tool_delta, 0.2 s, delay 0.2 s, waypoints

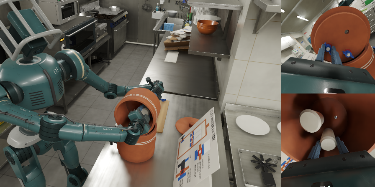R 48 638 901, 27 10 96, -53 -81 24, 49. L 81 650 1021, -28 -10 -96, -63 77 10, 21. Base. Camera 919, 2 51 86, 100 -4 0

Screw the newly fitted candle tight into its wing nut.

R500498499500499501491 L500501501500500513479 B500500500
